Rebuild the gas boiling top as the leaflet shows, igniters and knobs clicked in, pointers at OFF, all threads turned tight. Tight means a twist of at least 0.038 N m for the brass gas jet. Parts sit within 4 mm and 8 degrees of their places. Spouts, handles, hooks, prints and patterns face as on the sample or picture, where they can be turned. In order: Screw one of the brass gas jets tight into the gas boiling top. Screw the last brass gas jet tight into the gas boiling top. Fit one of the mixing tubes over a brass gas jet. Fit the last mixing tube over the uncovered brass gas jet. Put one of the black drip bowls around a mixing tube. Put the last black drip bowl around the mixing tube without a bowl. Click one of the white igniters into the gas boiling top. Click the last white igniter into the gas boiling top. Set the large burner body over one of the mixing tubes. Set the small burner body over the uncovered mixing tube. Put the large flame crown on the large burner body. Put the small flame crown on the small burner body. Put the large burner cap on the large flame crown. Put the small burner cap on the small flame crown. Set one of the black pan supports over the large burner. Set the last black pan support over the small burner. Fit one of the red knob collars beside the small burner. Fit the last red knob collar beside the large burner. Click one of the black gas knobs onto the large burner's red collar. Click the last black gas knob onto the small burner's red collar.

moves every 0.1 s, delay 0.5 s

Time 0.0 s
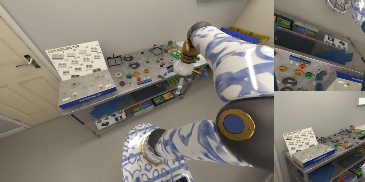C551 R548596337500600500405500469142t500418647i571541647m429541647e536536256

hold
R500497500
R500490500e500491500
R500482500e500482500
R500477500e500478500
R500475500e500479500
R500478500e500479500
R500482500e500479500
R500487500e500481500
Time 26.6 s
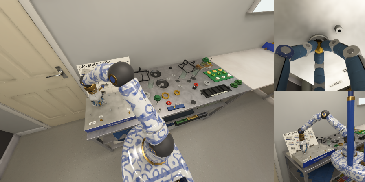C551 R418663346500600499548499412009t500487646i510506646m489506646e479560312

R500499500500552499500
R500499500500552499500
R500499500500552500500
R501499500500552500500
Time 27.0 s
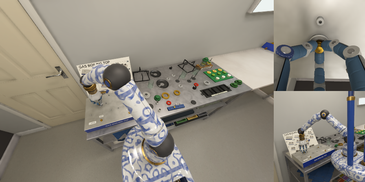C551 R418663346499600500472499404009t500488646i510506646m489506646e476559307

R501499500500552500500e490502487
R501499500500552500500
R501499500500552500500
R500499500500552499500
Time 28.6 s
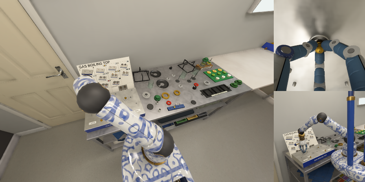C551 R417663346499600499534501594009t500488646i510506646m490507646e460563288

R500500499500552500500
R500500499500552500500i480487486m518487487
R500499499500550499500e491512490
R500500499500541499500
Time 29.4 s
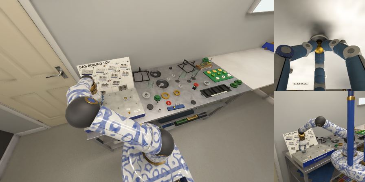C551 R417663346499600499593501463009t500488646i510506646m490506646e452570280

hold
Rt500508496i490493494m510493494
Rt500501500i499500500m501500500
Rt500499500i501500500m499500500
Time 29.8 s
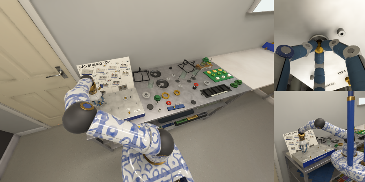C551 R418663346499600499567500426009t500488646i510506646m489506646e450573277

Rt500499500i501501500m499501500
Rt500498499i501501499m498501499
Rt500498499i502501499m498501499
Rt500496500i504502500m496502500
Ri503502500
Ri502501500
Rm499500500
R500500500500494500500
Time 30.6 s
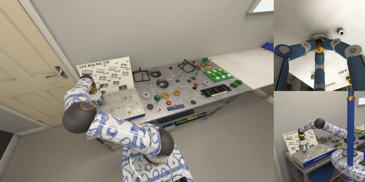C551 R417663346499600499567500425014t500485647i513508647m487508646e450573277

R500500500500483500500
R500500500500470500500
R501500500500458500500e505493506
R501500500500451501500
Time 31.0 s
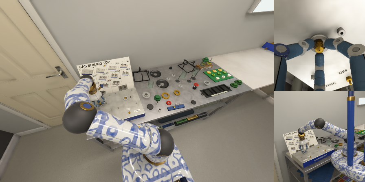C551 R417663346499600499567500425022t500481647i516509647m484510647e450573277

R500499500500449501500
R500499500500448500500
R500500500500448500500
R500500500500448500500e508493509
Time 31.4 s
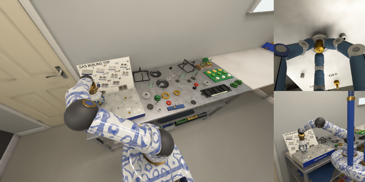C551 R417663346500600499583500445022t500481647i516509647m484509647e451571279

R500499500500448500500
R500499500500448501500
R501500500500448501500
R501500500500448500500
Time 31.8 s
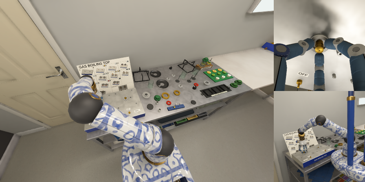C551 R417663346500600499596501529022t500481647i516509647m484509647e455567283

R500499500500448500500e507496509
R499499500499448500500
R500500500499448500500
R501500500500448501500
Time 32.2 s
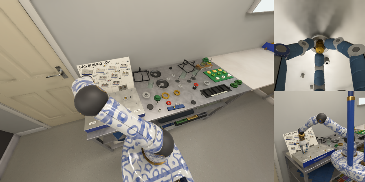C551 R417663346499600500546501589022t500481647i516509647m484509647e459564287

R501500500500448501500
R500499500500448500500
R500499500500448500500
R500500500500448500500e507498509
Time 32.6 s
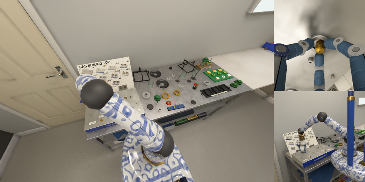C551 R417663346500600499468501595022t500481647i516509647m484509647e463561292

R500500500500448500500
R500500500500449500500
R501500501500449500500
R501500500500448500500
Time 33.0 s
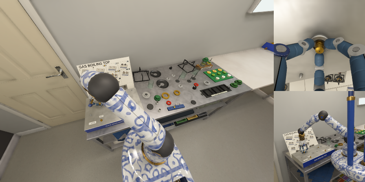C551 R417663346500600499410500543022t500481647i516509647m484509647e467559297

R500500500500448501500e507500509
R500499500500448501500
R500499500500448500500
R500500500500448500500
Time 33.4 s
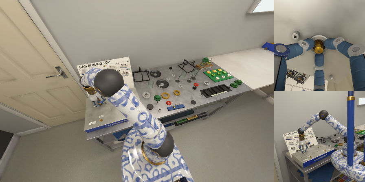C551 R418663346500600500406500466022t500481647i516509647m484509647e471559301

R500500500500448500500
R501500500500448500500
R500500500500448500500
R500500500500454500500e506502508
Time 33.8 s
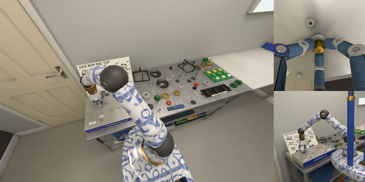C551 R418663346499600500459499409022t500481647i516509647m484509647e475558306

R500499500500465500500
R500500499499478500500
R500500500499491500500
hold
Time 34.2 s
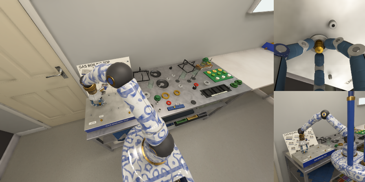C551 R418663346500600500538500407022t500481647i516509647m484509647e478559311

hold
Rt500503500i498499500m502499500
Rt500506500i496498500m504498500
hold
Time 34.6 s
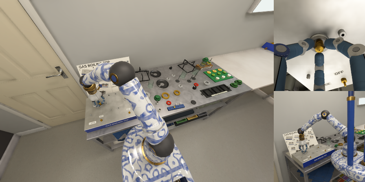C551 R417663346500600499575499434022t500481647i516509647m484509647e481560314

Rt500506500i496497500m504498500
Rt500501500i496497500m504497500
Rt500500499i499500500m504497500
Rt500506497i495497497m505497497
Rt500513494i487493492m512494492
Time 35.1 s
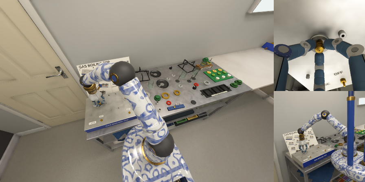C551 R417663346500600499575499434016t500485647i514508647m486508647e481560314

R501500500500502500500t500515494i485491491m514492491
R501500500500511500500t500513494
R501499500500522500500t500513493i485491491m514492491
R501499499500536500500t500515492i483490489m516491489
R501500499500547500500t500516491i482489488m518489488
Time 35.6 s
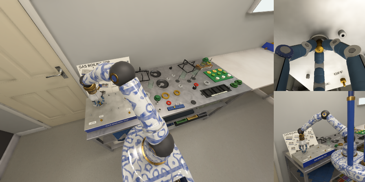C551 R417663346500600499575499434011t500487647i512507647m489506647e481560314

R501499499500552500500t500517491i481488487m519489487
R501499499500552499500e490497486
R501499499500552499500
R501499499500553499500
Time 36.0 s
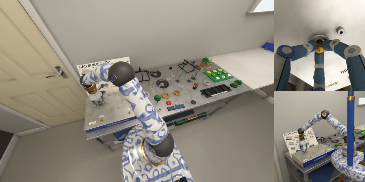C551 R418663346500600499556500417009t500488647i511507646m489506646e480560313

R501499499500553500500
R500499499500552500500
R500499499500552500500
R500499500500552499500
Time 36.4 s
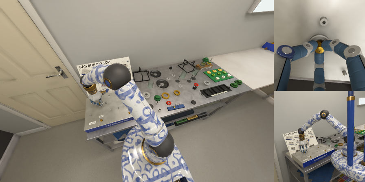C551 R418663346499600499482499402009t500488647i511507646m489506646e477559308

R500499500500552499500e489502487
R500499500500552500500
R500499499500553500500
R500499500500552500500
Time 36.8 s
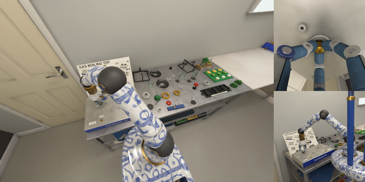C551 R418663346499600500417499444009t500488647i511507646m489506646e473559304

R500499500500552500500
R500499500500552500500
R500499500500552500500e490504487
R500499500500552500500
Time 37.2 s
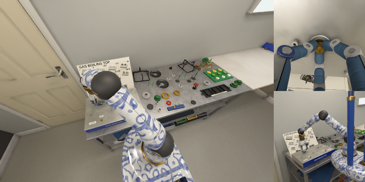C551 R418663346500600499402500521009t500488647i511507646m489506646e469559299

R500499500500552499500
R500499500500552499500
R500499500501552500500
R501499500501552500500
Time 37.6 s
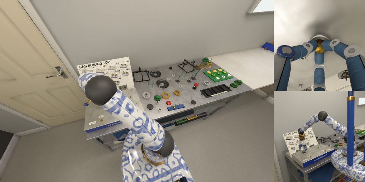C551 R418663346499600499439500579009t500488647i511507646m489506646e466560295

R501499500500552500500e489508488
R501499500500552500500
R501499500500552499500
R501499500500552499500
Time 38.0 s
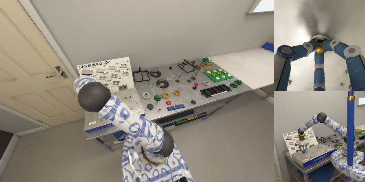C551 R418663346500600499525501597009t500488647i511507646m489506646e461563290

R501499500500552500500
R501499500500552500500
R501499500500552499500
R501499500500550499500i482487487m519490487e490512490
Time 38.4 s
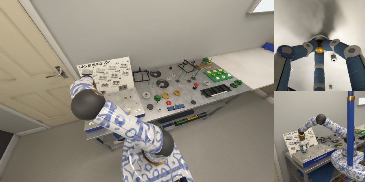C551 R418663346499600499581501558009t500488647i511507646m489506646e457565285

R501499500500541500500
R501499500500529500500
R501499500500515499500
R501499500500505499500
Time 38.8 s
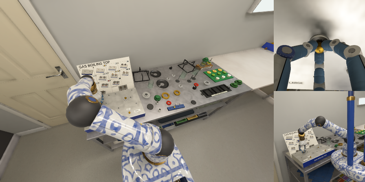C551 R418663346499600499596501472009t500488647i511506646m489506646e453569281

hold
hold
Rt500509496i490493495m510494495
Rt500501500i499500500m501500500
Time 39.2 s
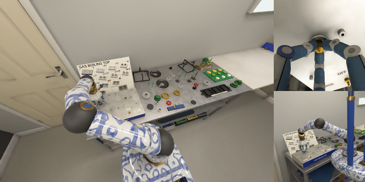C551 R418663346499600499568500426009t500488647i511506646m489506646e450573277

Rt500499500i501500500m499500500
Rt500499499i501501499m499501499
Rt500498499i502501499m499501499
Rt500498499m498501499
Rt500495500i504502500m496503500
Rt500496500i503502501
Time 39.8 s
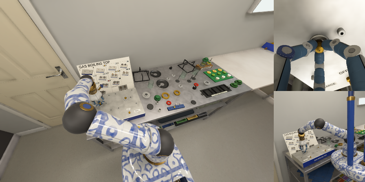C551 R418663346500600499566500425011t500487648i512507647m488507647e450573277

Rt500498500m498501501
hold
R500500500500494500500
R500500500500483501500
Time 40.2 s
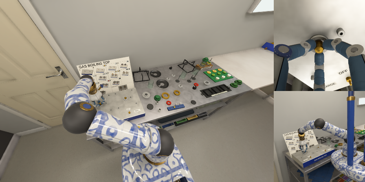C551 R418663346500600499566500425016t500484647i514508646m486508646e450573277

R500499500500470501500
R500499500500458500500
R500500500500451500500e506492507
R500500500500448500500
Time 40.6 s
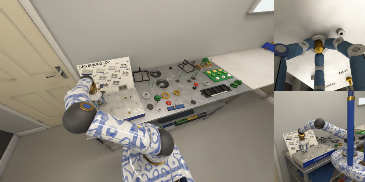C551 R418663346500600499566500425022t500481647i516509647m483510647e450573277

R500500499500447500500
R501499500500448501500
R501499500500449501500
R500500500500448500500
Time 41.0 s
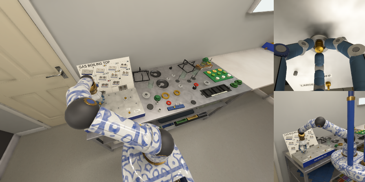C551 R418663346499600499592500460022t500481647i516509647m483509647e452570280

R500500500500448500500e508495509
R500499501500448500500
R500499500500448500500
R500500500499448501500
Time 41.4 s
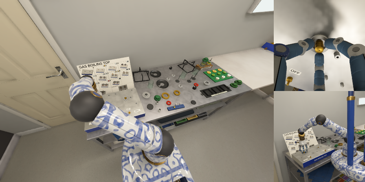C551 R418664346499600499592501538022t500481647i516509647m483509647e456566284

R500500500499448501500
R500499500500448500500e507496509
R500499500500448500500
R500500500500448500500
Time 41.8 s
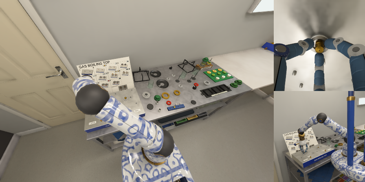C551 R418663346500600500528500596022t500481647i516510647m483509647e460563288

R501500500500448501500
R501500500500448501500
R500500500500448500500
R500499500500448500500e506499508
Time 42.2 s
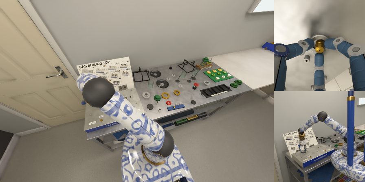C551 R417663346500600499450500587022t500481647i516510647m483509647e464561293

R500499500500448500500
R500500500500448500500
R500500500500448500500
R500500500500448500500
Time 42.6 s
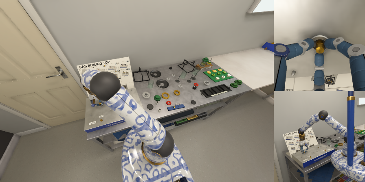C551 R418663346499600499403499525022t500481647i516510647m483509647e468559298

R500500500500448500500
R501500500500448500500
R501500500500448501500
R500500500499448501500e507501509
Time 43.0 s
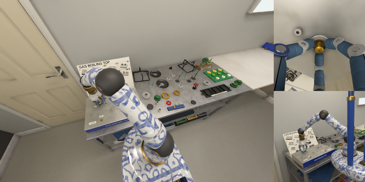C551 R418663346500600499415499448022t500481647i516510647m483509647e472559302

R500500500500448500500
R500500499500448500500
R501499500500454500500
R500499501500465500500
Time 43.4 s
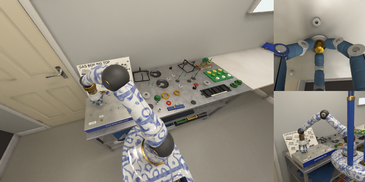C551 R418663346500600500478500402022t500481647i516510647m483509647e476559307

R500500500500478500500
hold
hold
R500500500500500500500
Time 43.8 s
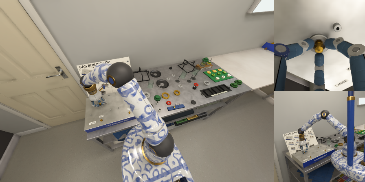C551 R418663346500600499554500416022t500481647i516510647m483509647e479560312

hold
hold
Rt500505500i495497500m505497500
hold
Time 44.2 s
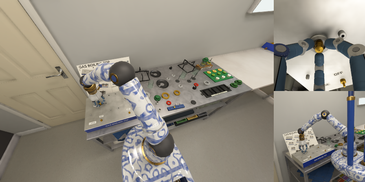C551 R418663346500600500575500434022t500481647i516510647m483509647e481560314

Rt500505500i495497500m505497500
Rt500505500i495497500m505497500
Rt500501499i498499499m501499499
Rt500506497i491495495m509495495
Rt500512493i484490489m516491489
Rt500517491i479488486m521488486
R500499500500506500500t500516491i480488486
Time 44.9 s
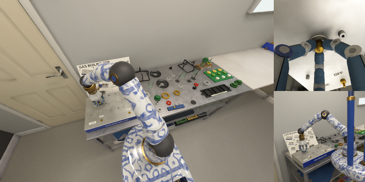C551 R418663346500600500575500434014t500485647i513508647m487507647e480560314

R500499500500516500500m519489487
R500499500500529500500
R500499500500542500500t500515492
R500499500500548500500
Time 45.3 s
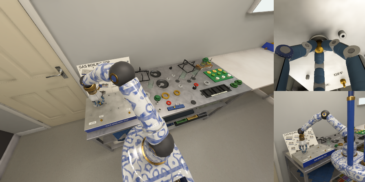C551 R418663346500600500575500434009t500487646i511506647m489506646e480560314

R500499500500550500500
R500499500500551500500e491497486
R501499500500551500500
R500499500500551499500
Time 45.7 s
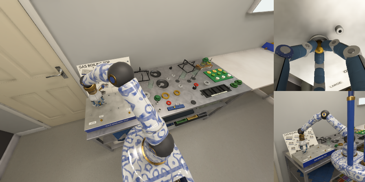C551 R418663346500600499549499413009t500487646i510506646m490506646e479560313

R500499500500551499500
R501499500500550500500
R501499500500551500500
R501499500500551499500
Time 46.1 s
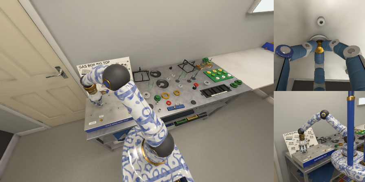C551 R418663346499600499474499403009t500487646i510506646m490506646e476559308

R501499500500551499500
R501499500500551500500e490502487
R501499500500550500500
R500499499500551499500
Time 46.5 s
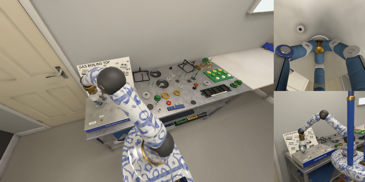C551 R418663346499600499414499449009t500488646i510506646m489506646e473559304

R501499500500551499500
R501499500500551500500
R501499499500550500500
R501499499500550499500
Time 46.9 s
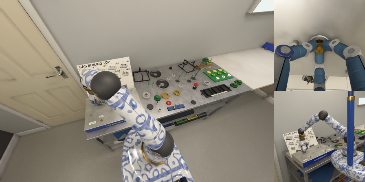C551 R418663346499600499403499525009t500488646i510506646m490506646e469559299

R500499500500551499500
R501499500500551500500e490505487
R501499499501551500500
R500499499500545499500
